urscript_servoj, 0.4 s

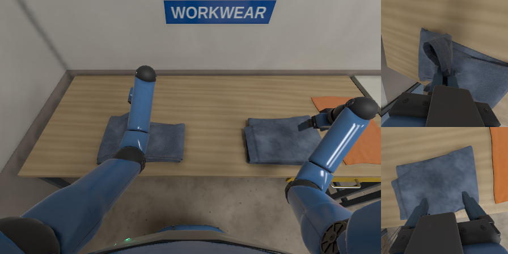R joints 39 28 96 13 -108 -33, 533 -522 981, 34 1 -94, 0 -100 -1, 84. L joints -5 38 76 -24 -112 -4, 641 249 968, 3 38 -93, 0 -93 -38, 14. Torso joints 685. Base. Head 0 55. Camera 103 -2 1600, 57 0 -82, 0 -100 0
servoj([0.6829, 0.4847, 1.6804, 0.2322, -1.8850, -0.5819]) # right
rq_move(27) # right
servoj([-0.0885, 0.6562, 1.3179, -0.4178, -1.9484, -0.0754]) # left
rq_move(217) # left
set_torso([0.685])
set_base([0.000, 0.000, 0.0000])
set_head([0.0001, 0.9582])

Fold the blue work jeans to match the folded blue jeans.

servoj([0.6796, 0.4822, 1.6882, 0.2297, -1.8882, -0.5791]) # right
servoj([-0.0848, 0.6556, 1.3202, -0.4151, -1.9483, -0.0784]) # left
rq_move(226) # left
set_base([0.000, -0.053, -0.0006])
set_head([0.0020, 0.9585])
